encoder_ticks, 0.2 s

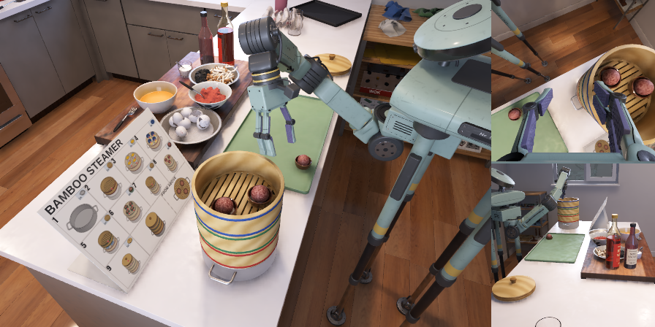R joints -24 124 -65 64 -43 111 -60, 351 462 307, -40 11 -91, 13 99 6, 70. Torso joints 600. Base. Camera 11 974 809, 48 -55 -68, -75 -66 0
1780,3457,1310,2771,1561,3306,1367,70,600,0,0,2048

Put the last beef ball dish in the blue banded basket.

1884,3409,1383,2934,1538,3304,1438,70,599,0,0,2048
